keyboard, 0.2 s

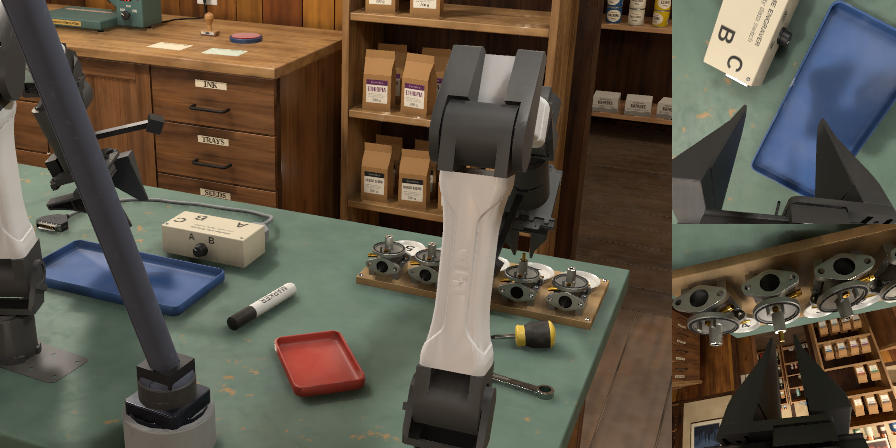R 268 537 1235, 21 75 63, -93 -4 36, 20. L -304 528 1364, 34 93 12, -15 18 -97, 75. Camera 627, 0 38 93, 100 -1 0

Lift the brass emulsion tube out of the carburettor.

R> d3 s1 e1 x20
